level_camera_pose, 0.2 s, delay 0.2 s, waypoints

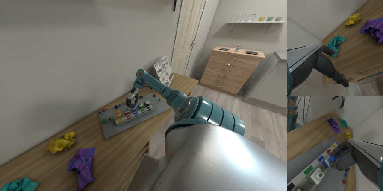R -73 480 504, 0 100 0, -75 0 -67, 18, tips 15 32 124, 24 65 125, 6 65 125. L -352 456 -90, 5 100 -3, 86 -6 -50, 96, tips 15 12 123, 21 -106 124, 4 -106 125. Base. Head -60 38. Camera 1369, 0 61 79, 100 0 0
R482620376500600500425500433018t500500500i500500500m500500500 L412614227505600497586494450096t500500500i500500500m500500500 B500500500 E500500

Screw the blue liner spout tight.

R482620376500600500404500473003t501510498i499494498m500494498 L412614227505600497587494450096 B500499500
